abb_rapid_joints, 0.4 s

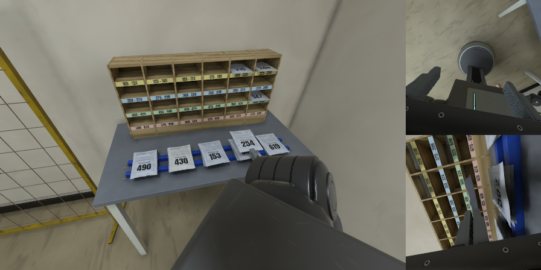R joints -31 -7 62 123 -12 -6 116, 207 -642 869, 69 -73 0, 0 0 -100, 3. L joints 162 20 -100 114 -72 68 -170, 299 119 1289, 0 0 -100, 0 -100 0, 110. Torso joints 694. Base. Head -57 39. Camera 97 -72 1401, 43 -65 -63, -83 -55 0
T_ROB_R: MoveAbsJ [-31.3,-7.4,62.3,123.3,-12.0,-6.2,115.9], vmax, fine, tool0;
T_ROB_R: g_MoveTo 2.9;
T_ROB_L: MoveAbsJ [161.8,20.2,-99.6,114.1,-72.1,67.6,-170.4], vmax, fine, tool0;
T_ROB_L: g_MoveTo 110.0;
Set_torso [694.0];
Set_base [0.0,0.0,0.0];
Set_head [-56.5,38.9];

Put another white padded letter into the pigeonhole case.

T_ROB_R: MoveAbsJ [-21.6,-10.0,56.2,133.2,-9.6,-19.2,105.9], vmax, fine, tool0;
T_ROB_R: g_MoveTo 0.0;
T_ROB_L: MoveAbsJ [161.9,20.3,-99.6,114.2,-72.0,67.7,-170.3], vmax, fine, tool0;
